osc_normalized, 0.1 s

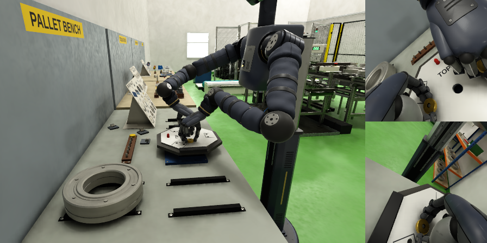R 408 11 80, 0 0 -100, -98 20 0, 26, tips 15 25 124, 24 67 125, 7 66 125, -10 40 66, -22 39 59. L 404 151 80, 0 0 -100, -100 -1 0, 25, tips 15 -25 124, 24 -64 126, 6 -65 125, -10 -40 66, -21 -39 59. Base. Camera 496 1029 463, -6 -94 -32, -100 7 0

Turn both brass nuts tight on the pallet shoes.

[0.000, 0.000, 0.000, 0.000, 0.000, 0.000, 0.82, 0.000, 0.027, -0.007, -0.002, -0.014, -0.003, -0.003, -0.014, -0.006, -0.002, 0.000, -0.006, 0.000, 0.000, -0.006, 0.000, 0.000, 0.000, 0.000, 0.000, 0.000, 0.83, 0.000, -0.008, -0.003, 0.000, 0.000, 0.000, 0.000, 0.000, 0.000, 0.000, 0.000, 0.000, 0.000, 0.000, 0.000, 0.000, 0.000, 0.000]
